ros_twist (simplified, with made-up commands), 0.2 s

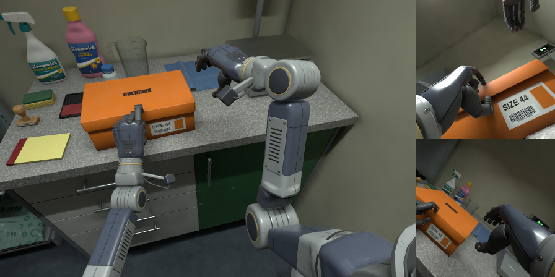R 589 -140 222, 55 22 -80, 74 31 59, 60, tips 15 9 124, 21 84 126, 4 84 125, -12 85 122, -27 87 109. L 641 46 104, 98 -20 -8, -7 3 -100, 18, tips 18 -23 107, 19 -68 109, 6 -45 63, -10 -43 56, -22 -42 51. Camera 112 -20 522, 67 -17 -72, -24 -97 0

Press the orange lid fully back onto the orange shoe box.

right_twist: {linear: {x: -0.051, y: -0.065, z: 0.007}, angular: {x: 0.00, y: 0.00, z: 0.00}}
right_gripper: {position: 0.060}
right_thumb: {thumb_x: 0.000, thumb_y: 0.000, thumb_z: 0.000}
right_index: {index_x: 0.000, index_y: 0.000, index_z: 0.000}
right_middle: {middle_x: 0.000, middle_y: 0.000, middle_z: 0.000}
right_ring: {ring_x: 0.000, ring_y: 0.000, ring_z: 0.000}
right_little: {little_x: 0.000, little_y: 0.000, little_z: 0.000}
left_twist: {linear: {x: 0.001, y: 0.000, z: 0.012}, angular: {x: 0.00, y: 0.00, z: 0.00}}
left_gripper: {position: 0.004}
left_thumb: {thumb_x: 0.000, thumb_y: 0.000, thumb_z: 0.000}
left_index: {index_x: 0.000, index_y: 0.000, index_z: 0.000}
left_middle: {middle_x: 0.000, middle_y: 0.000, middle_z: 0.000}
left_ring: {ring_x: 0.000, ring_y: 0.000, ring_z: 0.000}
left_little: {little_x: 0.000, little_y: 0.000, little_z: 0.000}
